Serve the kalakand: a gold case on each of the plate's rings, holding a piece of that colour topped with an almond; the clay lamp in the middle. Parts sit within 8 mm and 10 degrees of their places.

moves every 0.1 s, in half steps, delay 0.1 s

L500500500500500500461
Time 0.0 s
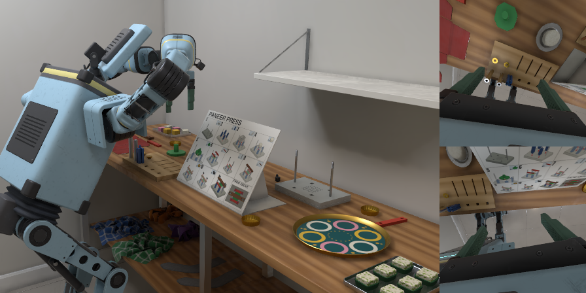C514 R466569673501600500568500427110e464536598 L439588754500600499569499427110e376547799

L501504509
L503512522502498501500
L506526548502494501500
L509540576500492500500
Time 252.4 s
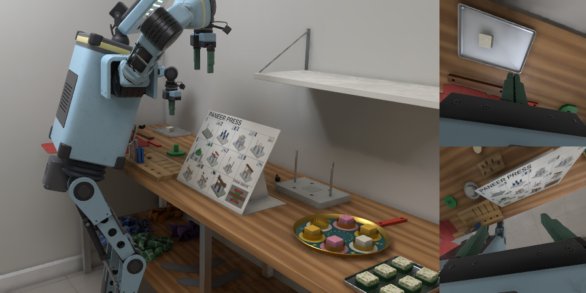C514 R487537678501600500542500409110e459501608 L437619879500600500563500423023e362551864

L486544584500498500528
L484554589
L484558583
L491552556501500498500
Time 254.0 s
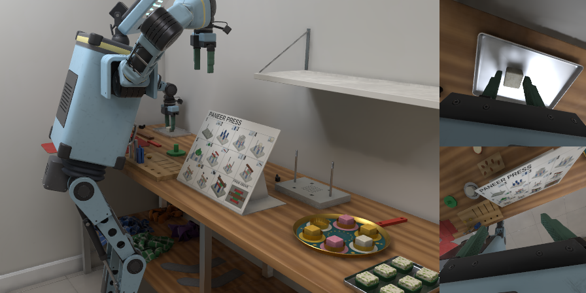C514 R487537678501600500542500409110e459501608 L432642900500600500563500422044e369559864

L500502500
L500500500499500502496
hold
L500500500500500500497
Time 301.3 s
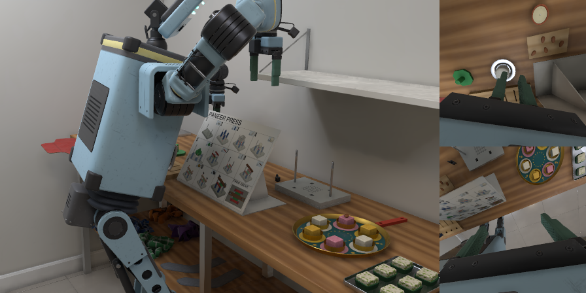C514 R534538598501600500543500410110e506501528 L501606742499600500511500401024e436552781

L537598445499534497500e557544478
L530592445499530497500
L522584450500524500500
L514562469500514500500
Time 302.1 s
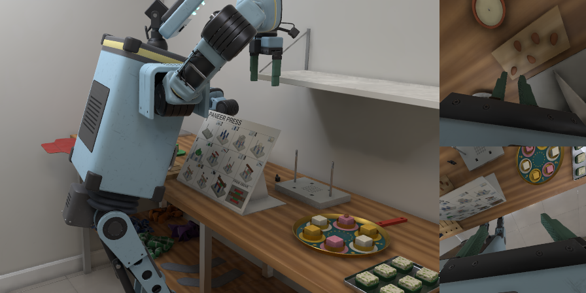C514 R534537598501600500543500410110e506501528 L509636728500600500481500402024e450565774

hold
L503512499500502500500
L503524499
L501532498500502500500
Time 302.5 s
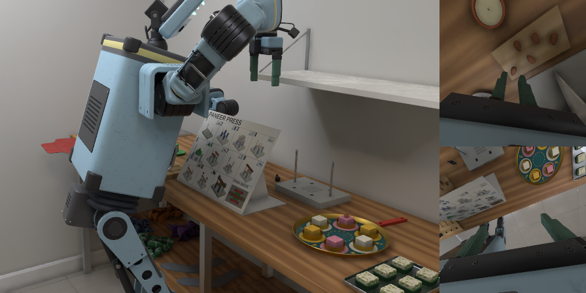C514 R534537598501600500543500410110e506501528 L510638727500600500480500402024e450566774

L501530498
L501524498
L500516500
L499510502
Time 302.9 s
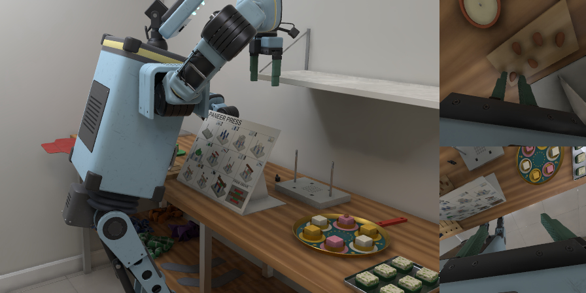C514 R534537598501600500543500410110e506501528 L510643727500600500479500402024e451569773

L500506500500500500497
L500502500500500500496
hold
L500500500500500500497
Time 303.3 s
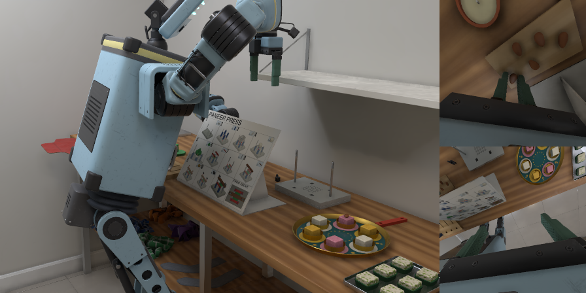C514 R534537598501600500543500410110e506501528 L510644727500600500479500402020e451569773

hold
L500500500500500500497
hold
L500500500500500500497
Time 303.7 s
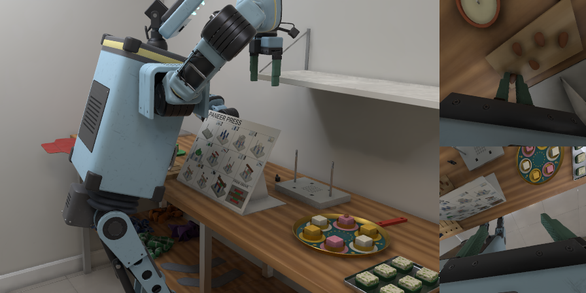C514 R534537598501600500543500410110e506501528 L510644727500600500479500402013e451569773

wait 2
L500498500500500500496
L500486500500502500509
L499468502e498478506
L499438508500500500500e494464513
L501412517e489454515
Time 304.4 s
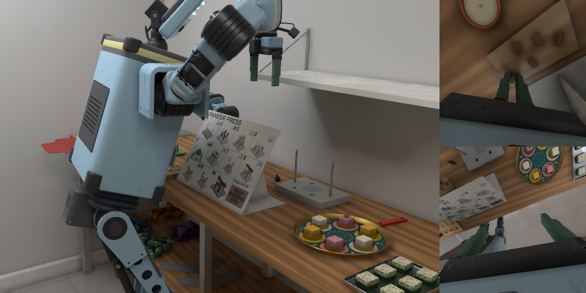C514 R534537598501600500543500410110e506501528 L510639728500600500478500402014e450565774

L498400525e482450517
L499390535
L494390538
L490388537
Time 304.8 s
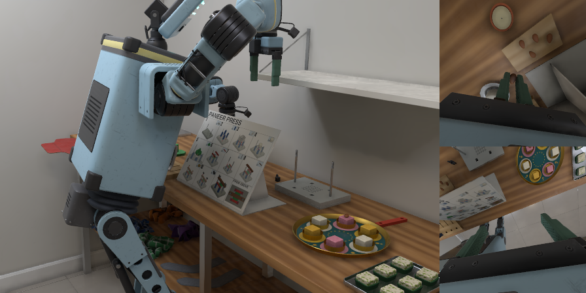C514 R534537598501600500543500410110e506501528 L509616734500600500479500402014e445554778

L483388532
L475390526e472448510
L467390517
L461392511
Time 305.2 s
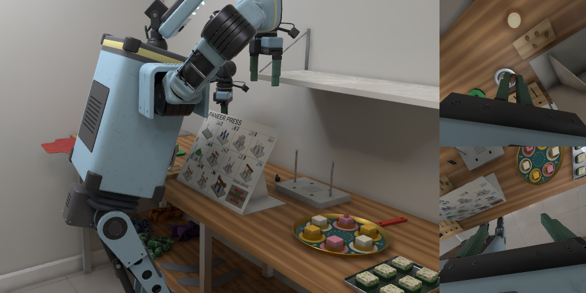C514 R534538598501600500543500410110e506501528 L505591740500600500479500402014e438543780

L457400503502498501500
L461412498
L470436497
L482462498
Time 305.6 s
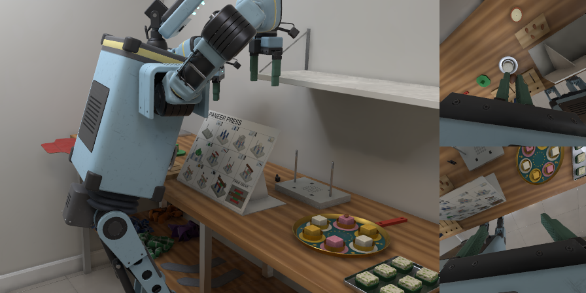C514 R534537598501600500543500410110e506501528 L497570741501600500480500402014e434536781

L492484499
hold
hold
hold
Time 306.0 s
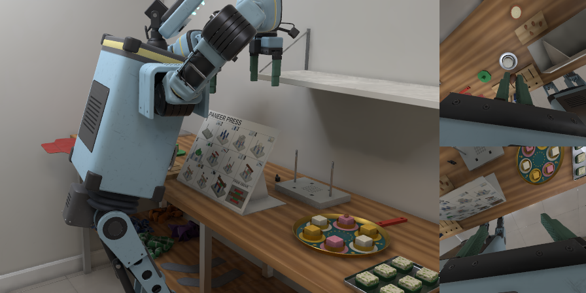C514 R534537598501600500543500410110e506501528 L495567740500600500480500402014e433536781

B500499500
B499496501
B498494501
B498492501
B497489502
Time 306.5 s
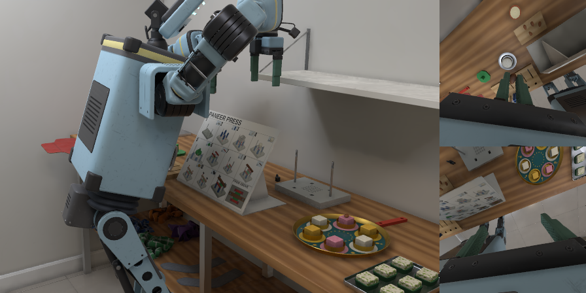C514 R534537596501600500543500410110e507501526 L495567738500600500480500402014e434536778

B496486503
B496484503
B495482503
B495480503
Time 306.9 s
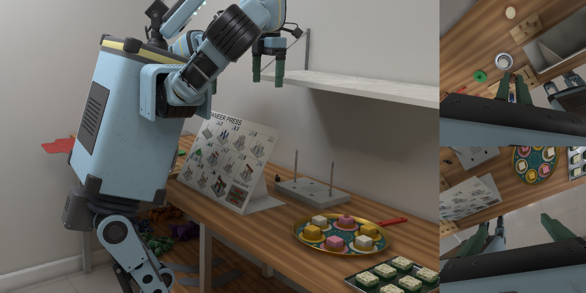C514 R536537589501600500544500410110e509501519 L496567731500600500481500402014e434536771

B494478503
B494476504
B493474505
B493472505
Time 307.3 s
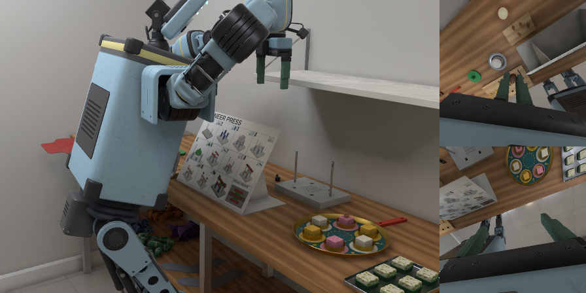C514 R539537581501600500545500411110e513501510 L496567722500600500482500402014e434536761

B492470505
B492469505
B491468505
B491466506
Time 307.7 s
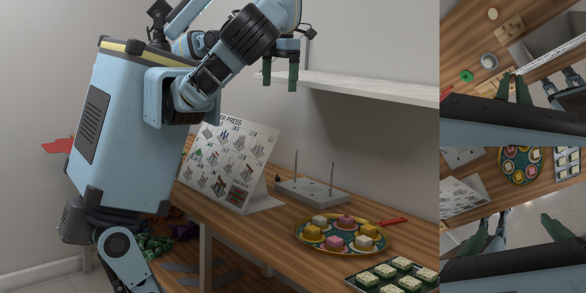C514 R542537568501600500546500411110e517501497 L498567709500600500484500401014e435536747

B491464506
B491463506
B490463506
B490462507
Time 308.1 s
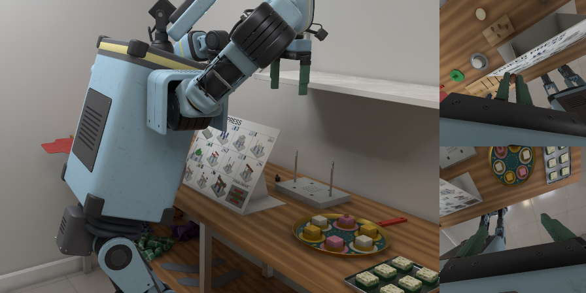C514 R548538552501600500548500412110e523501482 L500567692500600500486500401014e436536731

B490462507
B490461507
B489461507
B489460507
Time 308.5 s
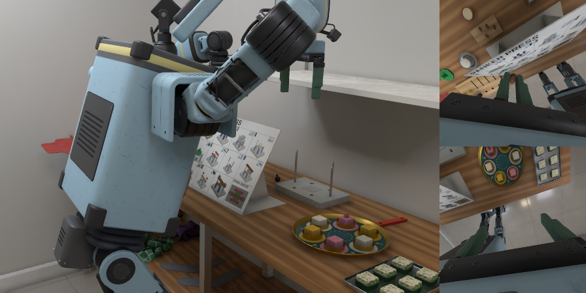C514 R553537537501600500550500413110e530501467 L502567676500600500488500401014e437536713

B490460506
B490461506
B490461507
B490461507
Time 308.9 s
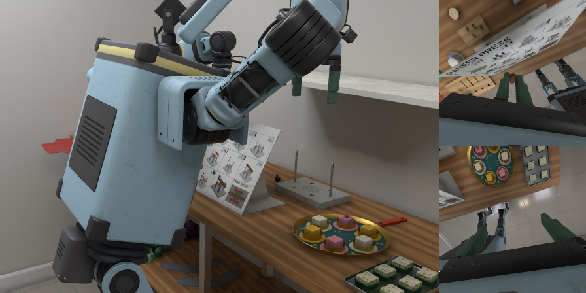C514 R558537524501600500552500414110e537501451 L505567661500600500490500401014e439536695

B490461507
B490463506
B490464506
B491465506
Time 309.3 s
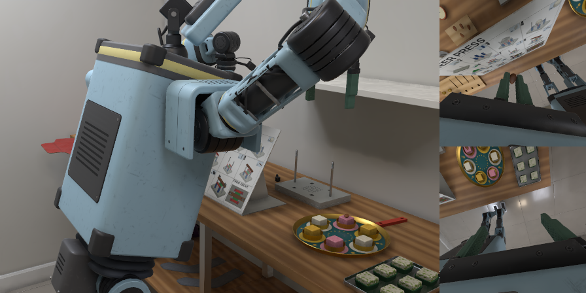C514 R563537509501600500553500415110e544501436 L507567646500600500492500400014e442536679

B491465506
B491467505
B492469505
B492470505
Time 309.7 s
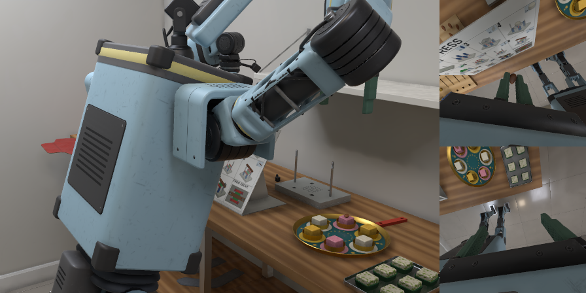C514 R569537495501600500555500416110e550501423 L511567630500600500493500400014e444536664

B493472505
B493474505
B494476504
B494477504
